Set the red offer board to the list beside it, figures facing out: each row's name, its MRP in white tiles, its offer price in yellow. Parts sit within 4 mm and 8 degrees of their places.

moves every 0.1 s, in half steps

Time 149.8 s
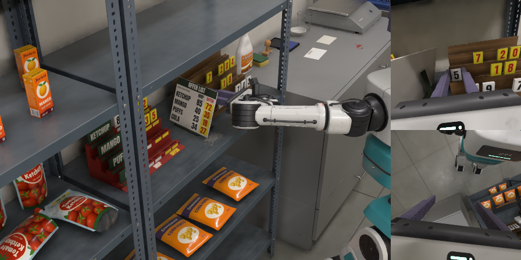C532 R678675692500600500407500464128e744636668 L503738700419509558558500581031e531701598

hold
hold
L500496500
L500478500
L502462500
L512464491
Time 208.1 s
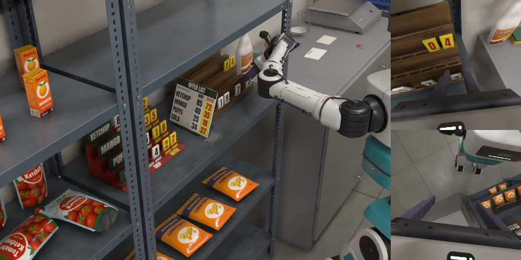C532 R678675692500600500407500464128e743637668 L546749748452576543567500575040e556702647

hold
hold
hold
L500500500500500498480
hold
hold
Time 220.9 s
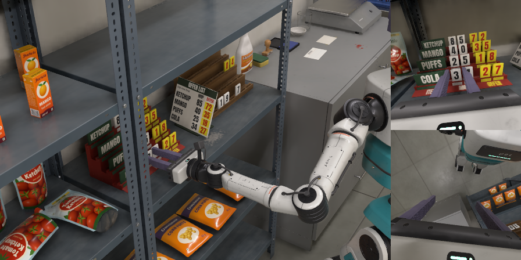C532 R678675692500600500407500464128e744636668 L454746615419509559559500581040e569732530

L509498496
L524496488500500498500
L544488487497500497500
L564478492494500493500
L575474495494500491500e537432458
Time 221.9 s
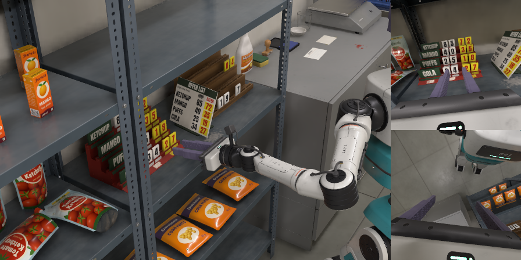C532 R678675692500600500407500464128e743636668 L480737611420521557558500581040e582708517

hold
hold
hold
hold
hold
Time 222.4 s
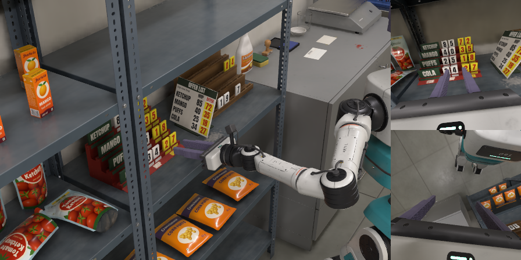C532 R678675692500600500407500464128e744636668 L480737611420521557558500581040e582708517

hold
hold
hold
hold
hold
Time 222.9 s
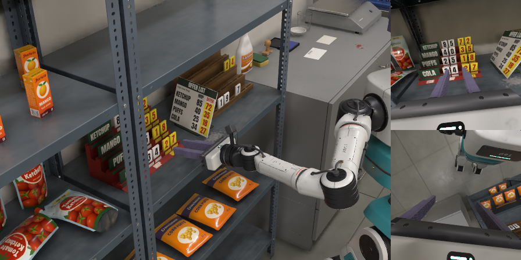C532 R678675692500600500407500464128e744636668 L480737611420521557558500581040e582708517

done
